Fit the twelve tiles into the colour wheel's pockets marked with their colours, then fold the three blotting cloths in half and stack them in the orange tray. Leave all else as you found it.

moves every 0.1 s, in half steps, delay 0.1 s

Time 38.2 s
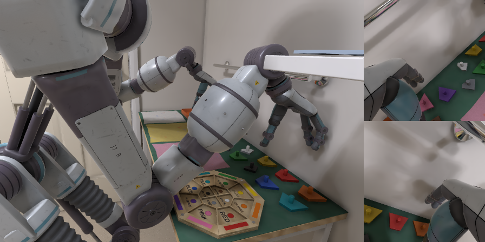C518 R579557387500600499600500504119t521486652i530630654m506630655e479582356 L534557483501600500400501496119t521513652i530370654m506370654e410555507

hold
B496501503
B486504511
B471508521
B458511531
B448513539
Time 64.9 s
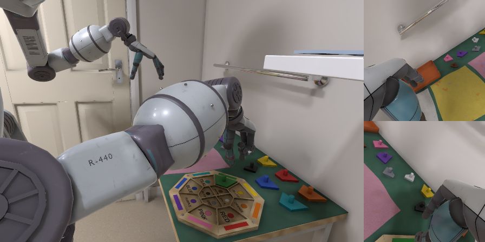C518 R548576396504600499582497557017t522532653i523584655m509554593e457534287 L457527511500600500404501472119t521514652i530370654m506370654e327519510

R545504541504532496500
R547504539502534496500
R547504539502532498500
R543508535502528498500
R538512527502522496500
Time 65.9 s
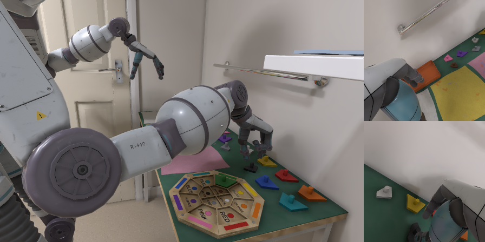C518 R565580409507600502597493524017t522532653i523584655m509554593e460541316 L457527511501600500404501472119t521514652i530370654m506370654e327519510

hold
hold
R500502500
R500504500
R500508500
R500508500e502498496
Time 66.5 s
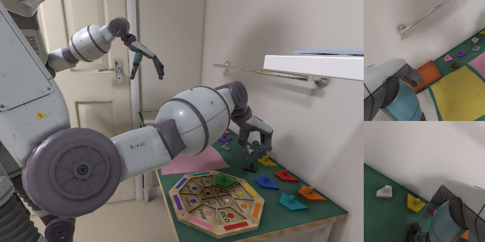C518 R565580409507600502597493524017t522532653i523584655m509554593e460541316 L457527511501600500404501472119t521514652i530370654m506370654e327519510

R500510500
R502510498500502500500
R500512500
R500510500
R500510500
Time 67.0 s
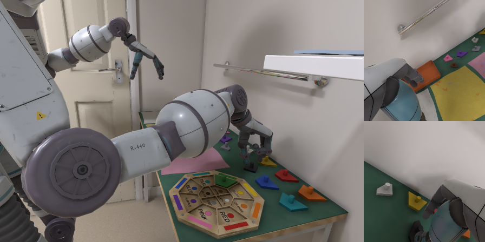C518 R565583409506600501597493523017t522532653i523584655m509554593e460541316 L457527511501600500404501472119t521514652i530370654m506370654e327519510

R500510498
R500510498
R500510498500500498500
R500510500
R500510500
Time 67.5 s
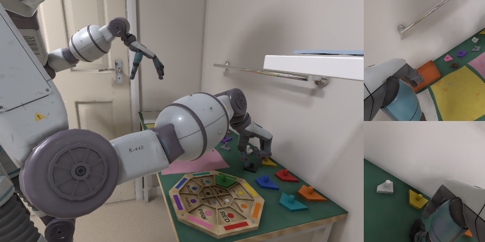C518 R565586409507600501597493523017t522532653i523584655m509554593e459541316 L457527511501600500404501472119t521514652i530370654m506370654e327519510

R500508500
R500506500
hold
hold
Rt499503500i500497500
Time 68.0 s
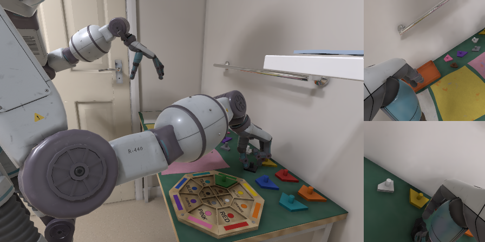C518 R565587409507600501597493523017t522532653i523584655m509554593e458542317 L457527511501600500404501472119t521514652i530370654m506370654e327519510

Rt499504500i500495500
Rt500504500
Rt500504500i500495500
Rt500503500i500495500
Rt500503500i501495500
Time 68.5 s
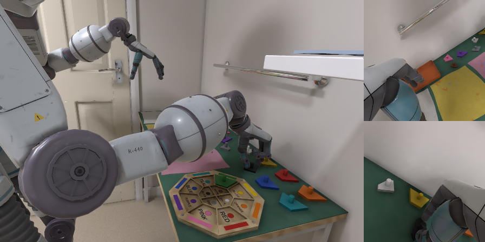C518 R565587409507600501597493523009t521537653i523579655m509554593e458542317 L457527511501600500404501472119t521514652i530370654m506370654e327519510

Rt500503500i501495500
Rt500504500i501495500
Rt500504500i500495500
Rt500504500i500495500
Rt500499500i500499500
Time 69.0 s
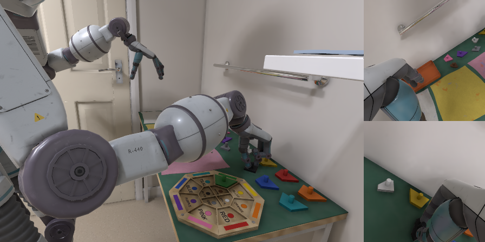C518 R565587409507600501597493523002t522541653i524572655m509554593e458542317 L457527511501600500404501472119t521514652i530370654m506370654e327519510

Rt500504499i501495498m500500499
Rt501508497i502491496m500499496
Rt501511497i502488496
Rm500500496
R500502500m500500496
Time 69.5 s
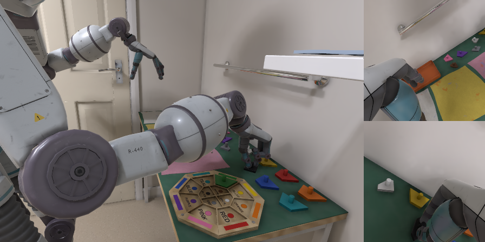C518 R565587409507600501597493523000t522542653i525570655m509553589e458542317 L457527511501600500404501472119t521514652i530370654m506370654e327519510

Rt501510497m500500496
Rm500500496
hold
Rm500500496
hold
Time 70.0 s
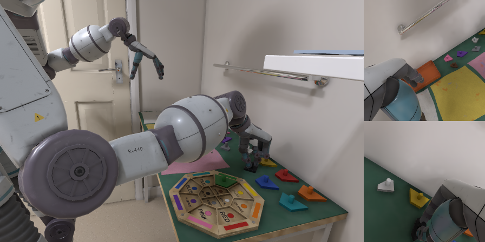C518 R565587409507600501597493523000t522542653i524570655m509554584e458542317 L457527511501600500404501472119t521514652i530370654m506370654e327519510

Rm500500496
hold
Rm500501498
hold
R500498500
R500490500
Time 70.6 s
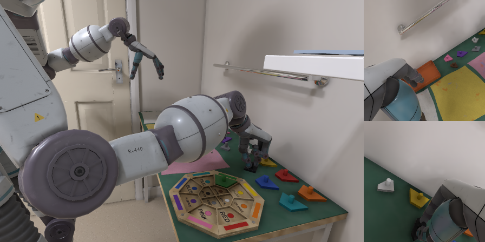C518 R565587409507600501597493523000t522542653i524570655m509555579e458542317 L457527511501600500404501472119t521514652i530370654m506370654e327519510

R502474500
R502454500
R489452491500494502500
R470462474502484502500
R455478459502476504500e488490419
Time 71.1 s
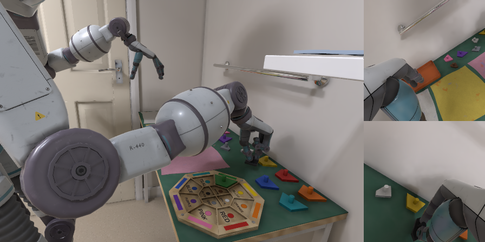C518 R565579408507600502597493524000t521542653i524570655m509555579e459541315 L457527511501600500404501472119t521514652i530370654m506370654e327519510

R446490452504472504500e485486407
R444494450504468504500
R440500450504468506500
R442498450504468506500
R442502450504468506500
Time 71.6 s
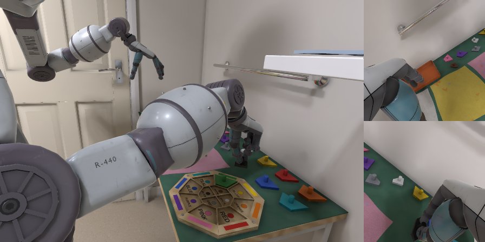C518 R551576397504600505588494548000t521542653i524570655m509555579e455537292 L457527511501600500404501472119t521514652i530370654m506370654e327519510

R444500450504468506500
R444500450504468506500
R442500450504468506500
R442502450504468506500
R442500450506468506500
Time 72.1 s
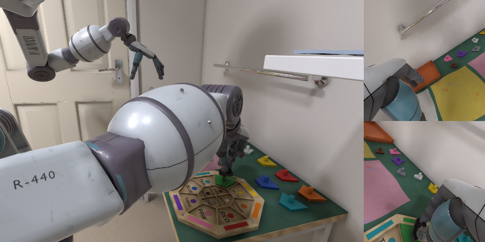C518 R535576384499600508570495571000t521542653i524570655m509555579e450527269 L457527511501600500404501472119t521514652i530370654m506370654e327519510

R444500450504468506500
R450506456504472504500
R466522469504480504500
R479532482502488504500
R491528493
